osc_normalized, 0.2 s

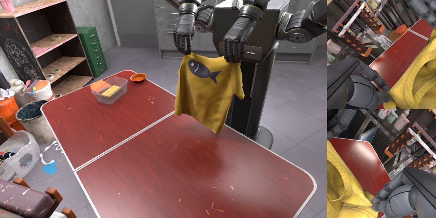R 434 -78 332, 0 0 -100, 97 25 0, 0, tips 12 36 104, 18 42 105, 3 42 105, -11 38 102, -23 40 92. L 435 77 332, 0 0 -100, -97 24 0, 0, tips 13 -36 105, 18 -47 105, 3 -39 106, -11 -38 102, -23 -40 92. Base. Camera 1035 291 619, -60 -52 -60, -59 80 -10

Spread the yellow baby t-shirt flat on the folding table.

[0.093, -0.009, -0.104, 0.000, 0.000, 0.000, 1.00, 0.000, 0.000, 0.000, 0.000, 0.000, 0.000, 0.000, 0.000, 0.000, 0.000, 0.000, 0.000, 0.000, 0.000, 0.000, 0.090, -0.008, -0.109, 0.000, 0.000, 0.000, 1.00, 0.000, 0.000, 0.000, 0.000, 0.000, 0.000, 0.000, 0.000, 0.000, 0.000, 0.000, 0.000, 0.000, 0.000, 0.000, 0.000, 0.000, 0.000]
